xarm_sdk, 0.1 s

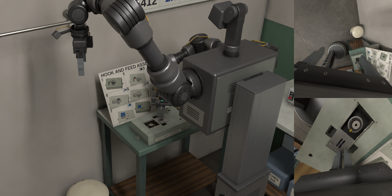R 468 -2 66, 0 0 -100, 62 78 0, 8. L 344 495 548, 0 0 -100, 86 -51 0, 110. Base. Camera -824 1043 1169, 69 -51 -52, -58 -81 2
right.set_servo_cartesian([467.8, -2.1, 65.7, 180.0, 0.2, 141.4])
right.set_gripper_position(63)
left.set_servo_cartesian([344.4, 494.8, 547.8, -179.8, 0.1, 59.6])
left.set_gripper_position(850)
base.move(0.0, 0.0, 0.0)

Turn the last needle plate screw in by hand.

right.set_servo_cartesian([468.0, -2.0, 65.7, 180.0, 0.1, 112.0])
right.set_gripper_position(50)
left.set_servo_cartesian([344.4, 495.0, 547.5, -179.8, 0.1, 59.6])
